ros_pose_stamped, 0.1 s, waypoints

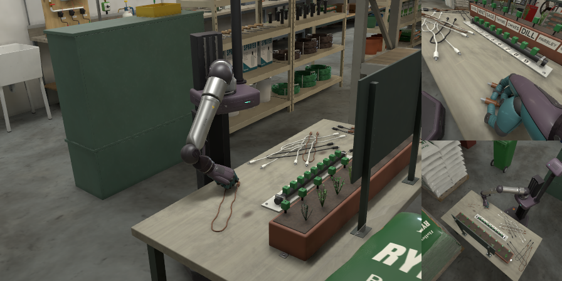R 508 -210 0, -34 26 -91, 59 80 0, 0, tips 17 35 106, 18 57 107, 6 43 65, -10 41 58, -22 41 52. Base. Camera 1933 -892 845, -85 37 -38, 42 91 -6
pose: {position: {x: 0.5079, y: -0.2097, z: -0.0004}, orientation: {x: -0.304, y: -0.927, z: -0.070, w: 0.206}}
gripper: {position: 0.0001}
thumb: {thumb_x: 0.0174, thumb_y: 0.0352, thumb_z: 0.1058}
index: {index_x: 0.0185, index_y: 0.0573, index_z: 0.1073}
middle: {middle_x: 0.0064, middle_y: 0.0434, middle_z: 0.0647}
ring: {ring_x: -0.0097, ring_y: 0.0407, ring_z: 0.0578}
little: {little_x: -0.0215, little_y: 0.0405, little_z: 0.0523}
base: {forward: 0.0000, left: 0.0000, turn_left: 0.000}

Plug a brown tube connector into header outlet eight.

pose: {position: {x: 0.5102, y: -0.2066, z: 0.0425}, orientation: {x: -0.305, y: -0.927, z: -0.070, w: 0.206}}
gripper: {position: 0.0000}
thumb: {thumb_x: 0.0190, thumb_y: 0.0433, thumb_z: 0.1023}
index: {index_x: 0.0199, index_y: 0.0495, index_z: 0.1033}
middle: {middle_x: 0.0064, middle_y: 0.0450, middle_z: 0.0628}
ring: {ring_x: -0.0098, ring_y: 0.0404, ring_z: 0.0582}
little: {little_x: -0.0216, little_y: 0.0417, little_z: 0.0510}
